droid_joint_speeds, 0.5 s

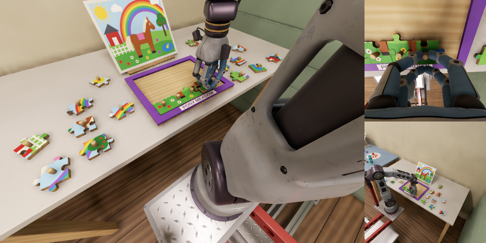R joints 31 -11 134 -1 57 61, 561 -153 46, -1 -1 -100, -2 -100 1, 7, tips 18 -11 147, 18 12 147, -18 5 146, -18 -7 146. Torso joints 124. Base. Camera 301 146 328, 49 -36 -79, -59 -81 0

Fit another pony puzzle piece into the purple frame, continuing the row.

[0.00, 0.02, 0.03, 0.00, -0.05, 0.00, 1.00, 0.000, 0.000, 0.000, 0.000, 0.000, 0.000, 0.000, 0.000, 0.000, 0.000, 0.000, 0.000, 0.000, 0.000, 0.000, 0.000]
